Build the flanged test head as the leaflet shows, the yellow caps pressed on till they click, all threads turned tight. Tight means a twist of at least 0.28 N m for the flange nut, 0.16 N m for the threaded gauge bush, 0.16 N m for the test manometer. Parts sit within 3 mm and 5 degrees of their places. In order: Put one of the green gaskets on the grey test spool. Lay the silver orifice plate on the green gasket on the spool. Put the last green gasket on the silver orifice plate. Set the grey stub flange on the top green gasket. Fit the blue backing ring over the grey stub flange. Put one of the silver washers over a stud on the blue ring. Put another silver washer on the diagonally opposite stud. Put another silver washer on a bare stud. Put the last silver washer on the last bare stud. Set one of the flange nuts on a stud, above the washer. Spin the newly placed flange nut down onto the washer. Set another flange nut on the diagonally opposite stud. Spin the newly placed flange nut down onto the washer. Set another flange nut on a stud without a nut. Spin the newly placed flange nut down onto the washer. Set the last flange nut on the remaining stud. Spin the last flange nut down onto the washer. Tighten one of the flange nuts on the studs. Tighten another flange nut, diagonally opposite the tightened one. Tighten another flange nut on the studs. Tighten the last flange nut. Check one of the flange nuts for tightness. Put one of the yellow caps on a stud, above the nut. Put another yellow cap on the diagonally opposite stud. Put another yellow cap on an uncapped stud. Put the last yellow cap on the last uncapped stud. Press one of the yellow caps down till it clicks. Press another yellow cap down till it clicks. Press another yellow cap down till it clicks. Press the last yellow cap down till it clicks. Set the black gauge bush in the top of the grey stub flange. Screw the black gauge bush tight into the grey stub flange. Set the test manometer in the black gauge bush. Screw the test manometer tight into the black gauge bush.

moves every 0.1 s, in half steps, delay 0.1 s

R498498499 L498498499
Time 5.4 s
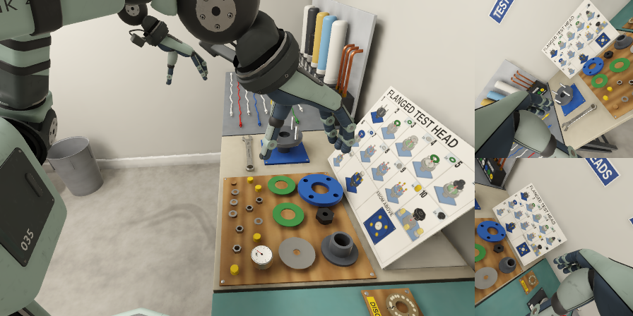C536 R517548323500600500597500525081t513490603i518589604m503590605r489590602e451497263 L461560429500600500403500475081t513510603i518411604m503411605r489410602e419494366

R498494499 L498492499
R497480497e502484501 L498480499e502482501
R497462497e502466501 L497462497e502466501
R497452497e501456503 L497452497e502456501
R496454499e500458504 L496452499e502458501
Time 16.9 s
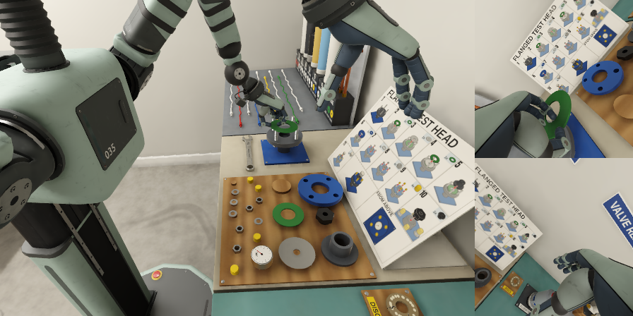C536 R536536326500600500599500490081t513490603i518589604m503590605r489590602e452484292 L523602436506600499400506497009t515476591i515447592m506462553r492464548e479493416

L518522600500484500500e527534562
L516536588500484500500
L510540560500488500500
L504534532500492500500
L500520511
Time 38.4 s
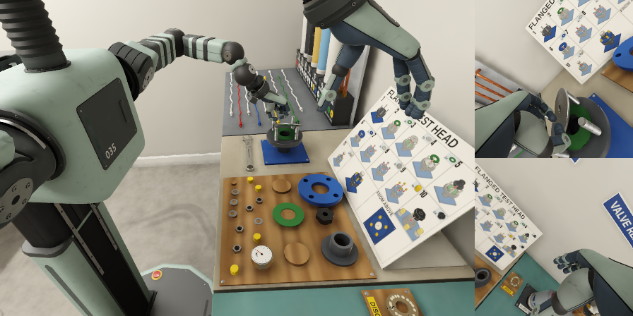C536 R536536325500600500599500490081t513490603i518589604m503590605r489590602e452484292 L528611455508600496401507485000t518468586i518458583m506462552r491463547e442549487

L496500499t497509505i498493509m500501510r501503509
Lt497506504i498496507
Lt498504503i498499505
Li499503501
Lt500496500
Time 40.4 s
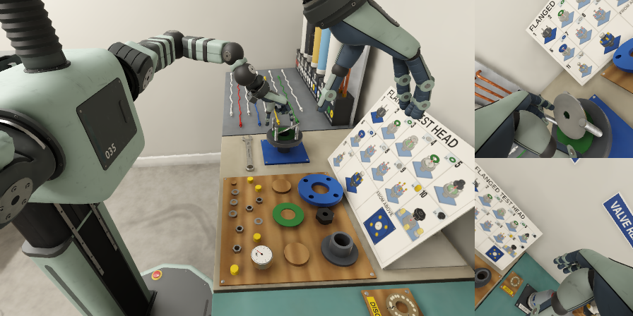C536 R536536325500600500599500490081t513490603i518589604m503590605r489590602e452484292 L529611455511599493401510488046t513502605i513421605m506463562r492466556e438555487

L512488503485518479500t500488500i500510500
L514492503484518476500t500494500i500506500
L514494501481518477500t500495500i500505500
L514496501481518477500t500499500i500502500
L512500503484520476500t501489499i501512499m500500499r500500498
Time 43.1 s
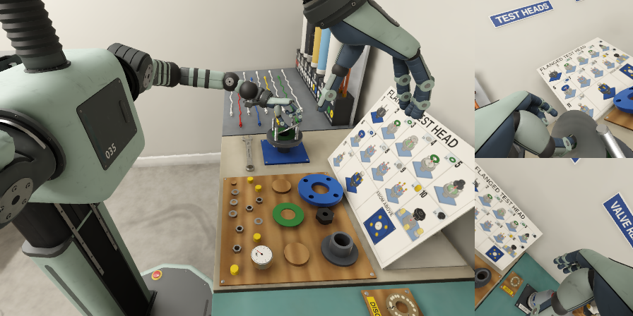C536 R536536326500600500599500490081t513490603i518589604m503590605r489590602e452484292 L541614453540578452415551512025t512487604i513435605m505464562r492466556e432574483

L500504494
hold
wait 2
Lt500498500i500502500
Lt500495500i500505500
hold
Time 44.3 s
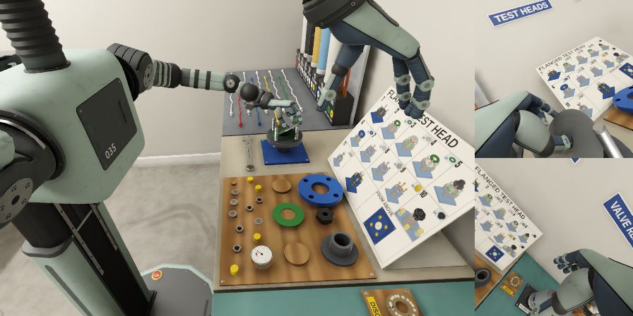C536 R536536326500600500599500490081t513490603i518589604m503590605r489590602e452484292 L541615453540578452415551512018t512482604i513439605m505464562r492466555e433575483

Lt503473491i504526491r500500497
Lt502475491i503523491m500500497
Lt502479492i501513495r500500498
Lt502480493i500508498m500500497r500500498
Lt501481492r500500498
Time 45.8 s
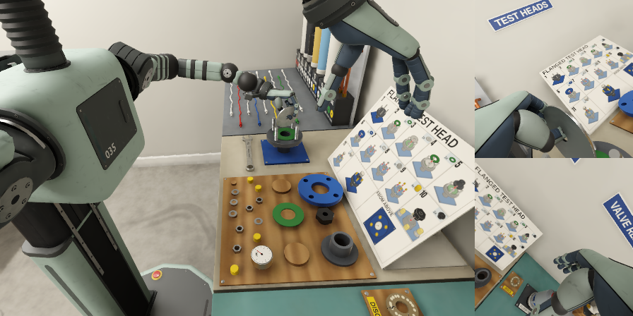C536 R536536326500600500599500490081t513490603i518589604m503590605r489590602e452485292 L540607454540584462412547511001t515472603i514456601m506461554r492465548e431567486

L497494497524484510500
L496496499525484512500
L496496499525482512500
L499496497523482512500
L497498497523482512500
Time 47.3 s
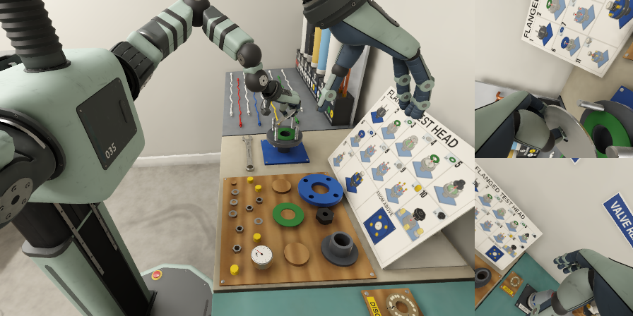C536 R536536325500600500599500490081t513490603i518589604m503590605r489590602e452484292 L539607456510592538402516487001t515472603i514456601m506460554r492464546e470522470

L496498500523484512500
L496498500522484511500
L496498499517488507500
L498498499509492504500
L496498499504496501500
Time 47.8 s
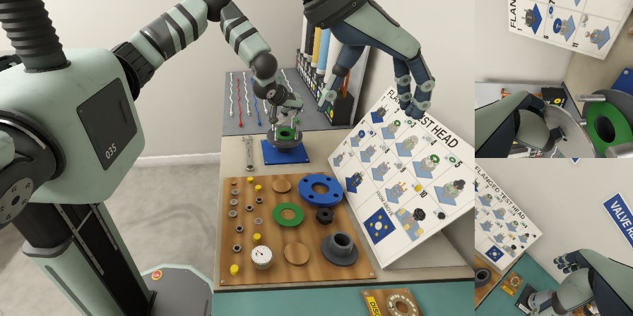C536 R536536325500600500599500490081t513490603i518589604m503590605r489590602e452484292 L539607457498585553403512478000t515470602i516457601m506460555r492464546e483519455

hold
Li499506498
hold
hold
L498498499500498504500
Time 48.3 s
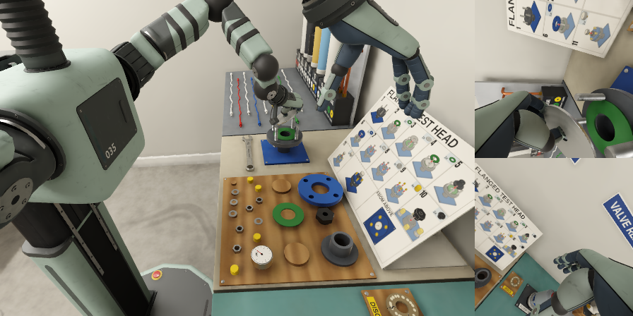C536 R536536326500600500599500490081t513490603i518589604m503590605r489590602e452484292 L538607457498584554403512478000t515471602i515455602m506460554r492464546e483519454

L497500501501496507500
L499500502502494512500
L499500502502494512500
L498500499501496509500
L496502499501498507500
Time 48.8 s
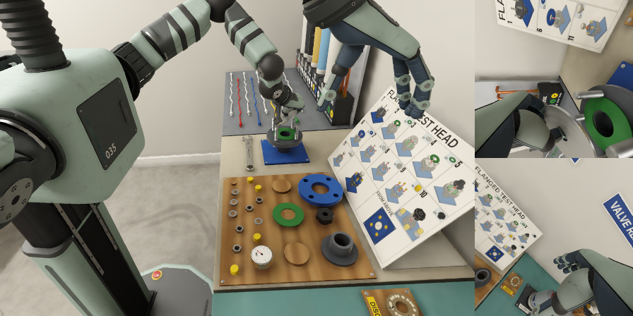C536 R536536325500600500599500490081t513490603i518589604m503590605r489590602e452484292 L538608458488583554404504473000t515471602i515455602m506460554r492464546e485519452

L496502499
L498506499
L498510499
L498514499
L496518499
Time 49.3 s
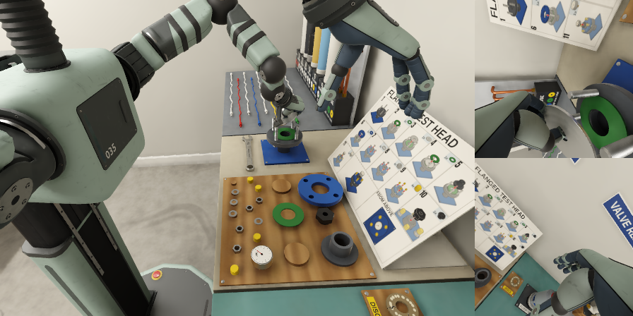C536 R536536326500600500599500490081t513490603i518589604m503590605r489590602e452484292 L538611458487583554404502473000t515471602i515455602m506460554r492464546e486521451

L497524497t498479490i501508497
L497528497
L498526499
L498522499
L496518499
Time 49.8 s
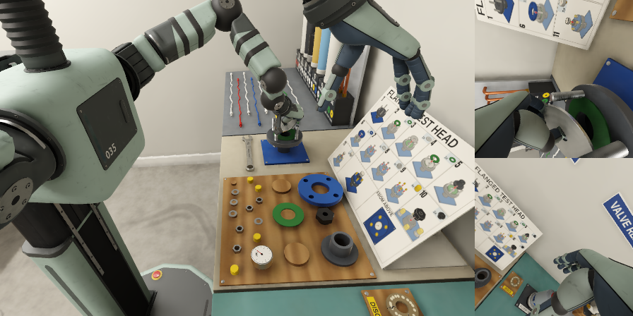C536 R536536326500600500599500490081t513490603i518589604m503590605r489590602e452484292 L538618458487583555404502473000t515470602i515455602m506460555r492464546e489525449

L494514498
L496508499
L496504499
hold
hold
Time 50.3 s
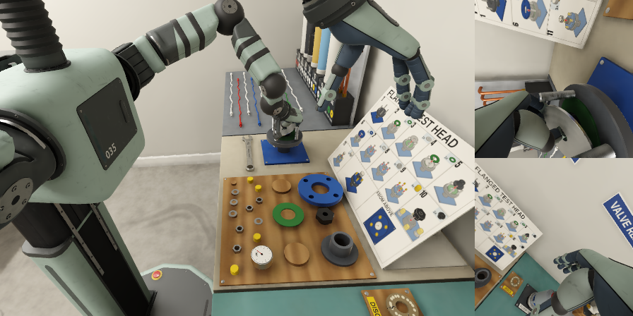C536 R536536326500600500599500490081t513490603i518589604m503590605r489590602e452484292 L538621458487583555404502473000t515470602i515455602m506460555r492464546e490527449

hold
L499496497498500499500t498479490i501506498
L500496496496502499500t498484494i501504499
L500498496496504500500t499495498i500502499m500501500
L501498498496506500500t500501500i499500500m500500499
L501498498496508500500m500500499
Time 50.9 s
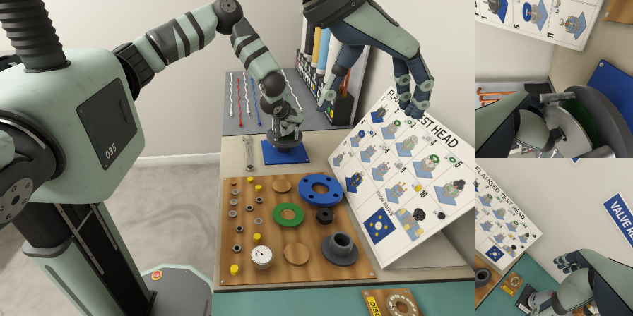C536 R536536326500600500599500490081t513490603i518589604m503590605r489590602e452484292 L538621458488584553403502476002t515472603i515454602m506460555r492464546e488526451

L501496496494508500500m500499500
L501496496494508500500t500499500i500500499m500500501
L501498496494508500500t499500500i500499500
L501498496494508500500t499504500i500495501
L501498496494508498500t499503500i500494501m499501502r500501502
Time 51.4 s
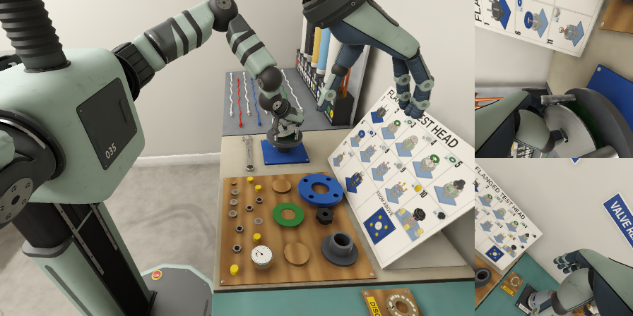C536 R536536326500600500599500490081t513490603i518589604m503590605r489590602e452484292 L539621457492587548401500483006t515475603i514452603m506460555r492464546e485525455

L502498494494508498500t498507501i499489502m499501503r500501504e487508521
L500500494494508500500t498504501i499494502m499501504r500502505
L500500496494508500500t498508501i499492502m500501503r500501504
L501498496494506500500t498505500i499496500m500501503r500501504
L501498496494506500500t498508500i499493500m500501503r500501504
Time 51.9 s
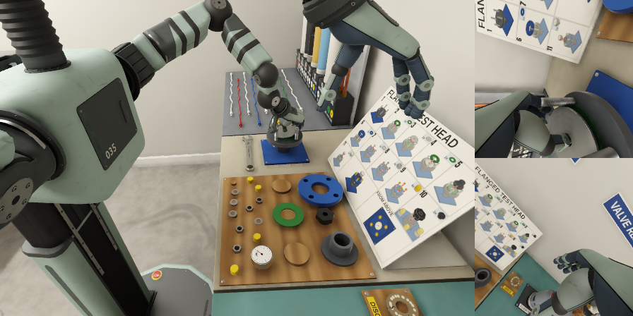C536 R536536326500600500599500490081t513490603i518589604m503590605r489590602e452484292 L540621456496590544401501490021t513484604i513440605m505462559r492466552e481526460

L501498496496506500500t498503500i499496500m500501503
L499500497496506500500t500502500i500495500m500500501
L501500498496506499500t501502500i500495500m500501501
Li500497500
hold
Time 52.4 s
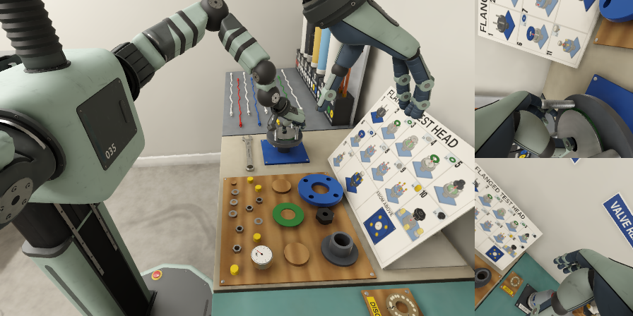C536 R536536326500600500599500490081t513490603i518589604m503590605r489590602e452484292 L541622456498591541400501495028t512488604i513433605m505463562r492466555e479526463

hold
hold
L496482499
L496466499
L494460498497500501500
L493462495493500501500
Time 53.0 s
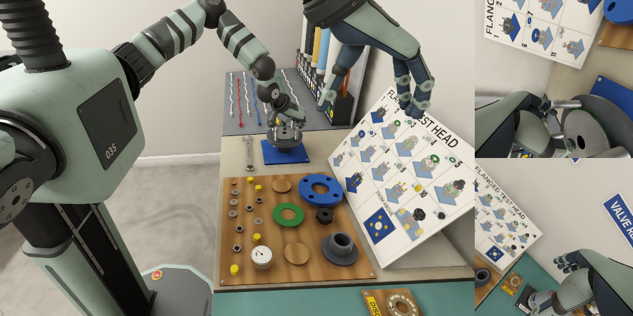C536 R536536326500600500599500490081t513490603i518589604m503590605r489590602e452484292 L541617456498592540400500495028t513489604i513433605m505464562r492466555e476523464

L493466497483502500500
L493472497475502499500
L490474498470502499500
L489474496468502500500
L490474494468502500500
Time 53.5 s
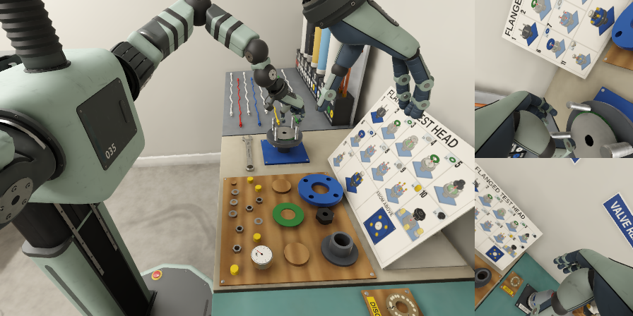C536 R536536326500600500599500490081t513490603i518589604m503590605r489590602e452484292 L539610454499598518400500496028t513489604i513433605m505464562r492466555e464524475

L490476494472504500500
L491482494477502497500
L495486496486502499500
L496492499492502499500
hold
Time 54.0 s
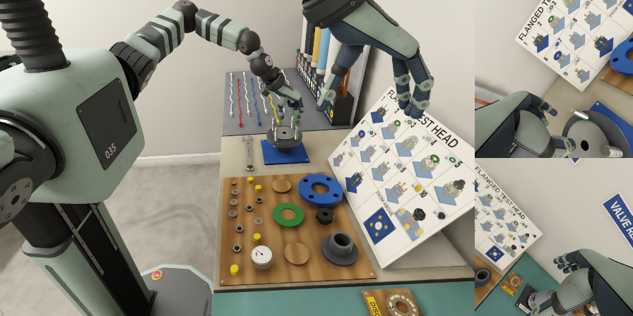C536 R536536326500600500599500490081t513490603i518589604m503590605r489590602e452484292 L538606453500600500400500499028t513489604i513433605m505464562r492466555e455529480

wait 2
Li500499500
Lt500505501i500493501
Lt500513501i500486501
Lt500518500i500481499
Lt500517498i500485497
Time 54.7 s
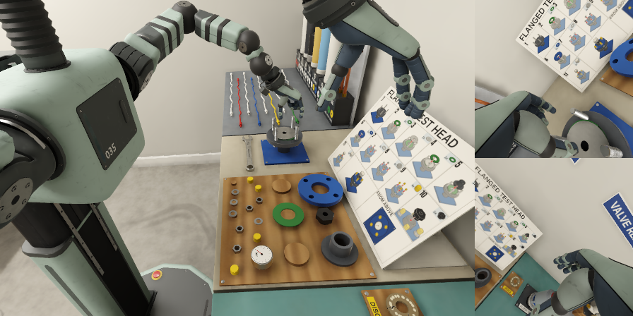C536 R536536326500600500599500490081t513490603i518589604m503590605r489590602e452484292 L538606453501600500400501499046t513500605i512419606m505464562r492466555e455530481

hold
hold
hold
hold
L493486486500498500500t500497501i500504501
L488476470t500493501i500507497
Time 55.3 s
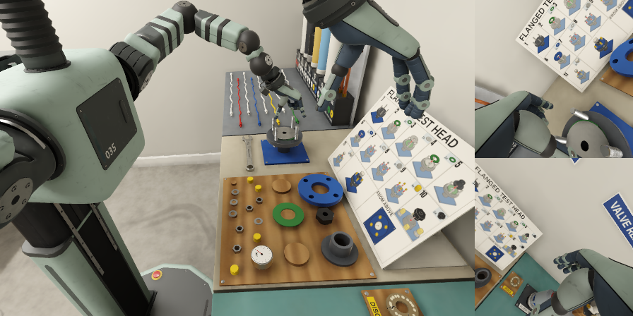C536 R536536326500600500599500490081t513490603i518589604m503590605r489590602e452484292 L538606453500600500400500499059t513511603i512414605m505464562r492466555e455529480

L481480439501496498500t500491500i500510493
L474496414501496498500t500490494i500508489
L470512402501496498500t500489489i500507488e552468461
L472522398501494498500t500489487i501508492e569470446
L470528397t500490491i501509496
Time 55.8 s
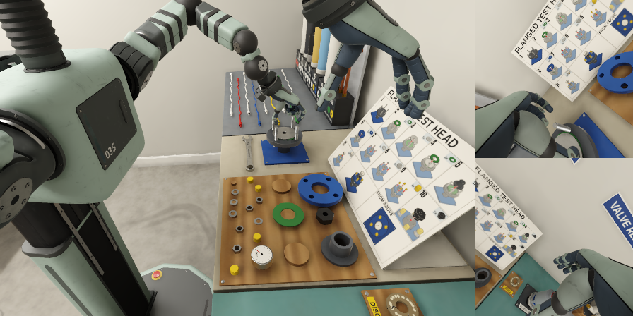C536 R536536325500600500599500490081t513490603i518589604m503590605r489590602e452484292 L533605433502600500400502495037t513496598i513429594m505464562r492466555e466521472

L469532399499496497500t500490495i500504498
L468534401499494497500t500496498i500503499
L470534402499494497500t500497499i500502500
L471536400501494498500i500502500
L471540400501494498500t500493499i501508498m500500498r500500499e573518361
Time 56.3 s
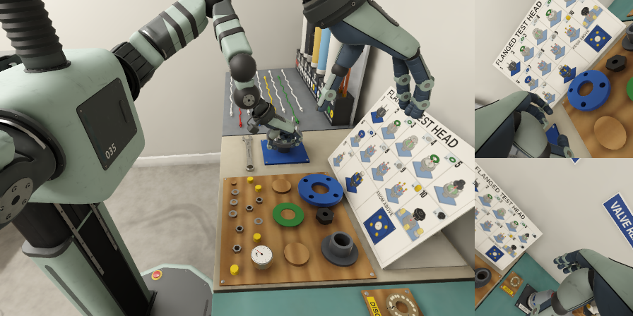C536 R536536326500600500599500490081t513490603i518589604m503590605r489590602e452484292 L526614407504600501401504490023t513486590i513436591m505464562r492466555e488516443

L472542403499494497500t500499500i500501500m500500501r500500501
L473542405499494497500t501497499i501504499m500499500r500499500
L474542410t501502500i500497501m500500501r500500501
L475542417499496497500
L480536438501496498500i499497501
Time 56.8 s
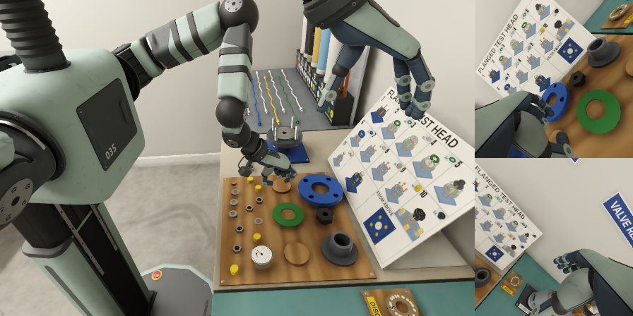C536 R536536325500600500599500490081t513490603i518589604m503590605r489590602e452484292 L520625381506600501401506486019t514483590i514440591m505463562r492466555e498526408

L486526460501496498500t500501501
L494514483
L497504497
hold
hold
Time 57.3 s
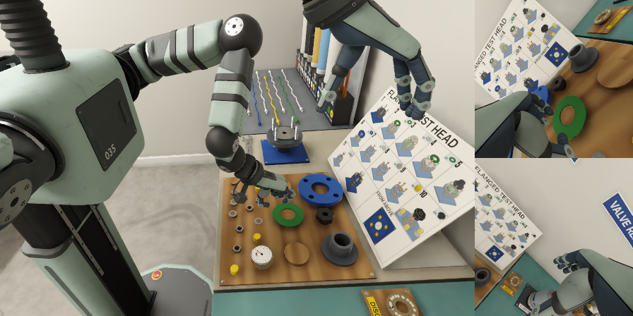C536 R536536325500600500599500490081t513490603i518589604m503590605r489590602e452484292 L518630374507600501402507484021t514484591i514437592m505463562r492466556e498530400

hold
hold
L499498504
hold
hold
hold
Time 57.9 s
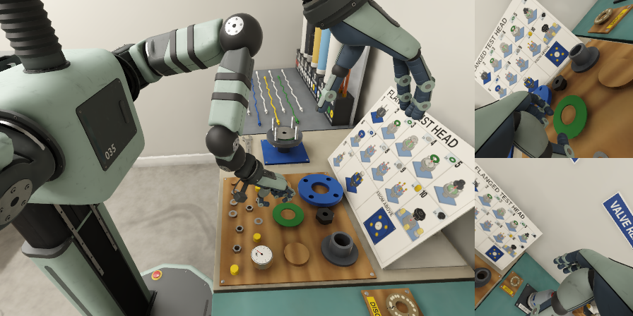C536 R536536325500600500599500490081t513490603i518589604m503590605r489590602e452484292 L518630374507600501402507484021t514484591i514437592m505463562r492466556e498530400

L501516498
L501534496
L500542496
L500538496
L499532497e506536502
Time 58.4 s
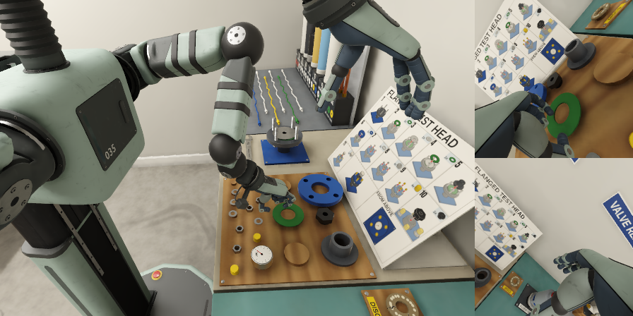C536 R536536325500600500599500490081t513490603i518589604m503590605r489590602e452484292 L518637374507600502402507484021t514484591i514437592m505463562r492466556e499537398

L498526499e504528501
L497514501
hold
L497500501
Lt500498500i500501501
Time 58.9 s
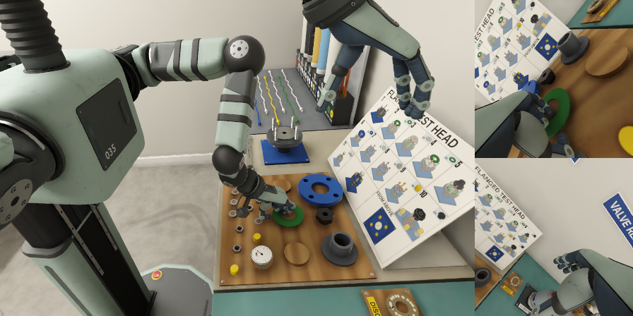C536 R536536325500600500599500490081t513490603i518589604m503590605r489590602e452484292 L518641373507600501402507484021t514484591i514437591m505463562r492466556e500540398

Lt500495500i500505501
hold
Li501505500
Lt501498500i501505500
Li501505500
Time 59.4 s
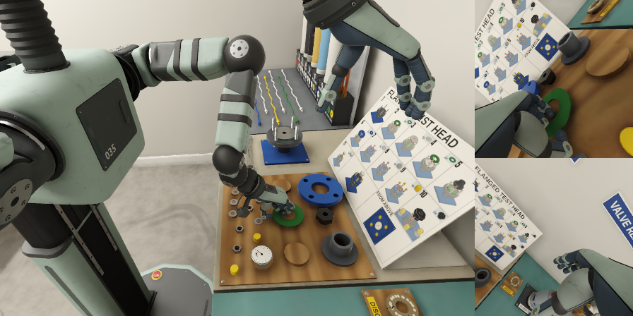C536 R536536325500600500599500490081t513490603i518589604m503590605r489590602e452484292 L518641373507600501402507484014t514479591i514442591m505463562r492466556e500540398

Lt500498500i500505500
Lt500497499i500505500
Lt500497499i500505500
Lt500500499i500500501
Lt500499499i500502499r500500499
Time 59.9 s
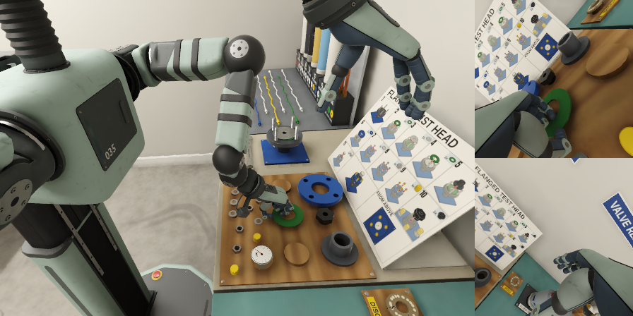C536 R536536325500600500599500490081t513490603i518589604m503590605r489590602e452484292 L518641373507600501402507484010t514478590i515447592m505464562r492466556e500540398

Lt500497499i501503498m500500498r500500498
Li501504498m500500497r500500497
hold
Lt500497499m500500497r500500498
Li500505499r500499498
Lm500500498
